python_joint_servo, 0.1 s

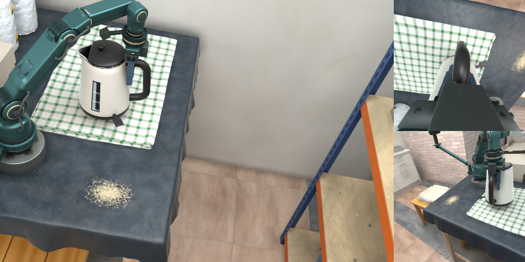R joints -46 40 49 1 92 42, 269 229 158, -3 0 -100, 7 -100 0, 24. Camera 433 -813 1129, 4 67 -74, 98 10 15
arm.servo_j([-0.807, 0.701, 0.852, 0.020, 1.613, 0.737])
arm.gripper.move(0.024)

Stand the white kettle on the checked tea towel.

arm.servo_j([-0.838, 0.760, 0.857, 0.040, 1.563, 0.763])
arm.gripper.move(0.000)
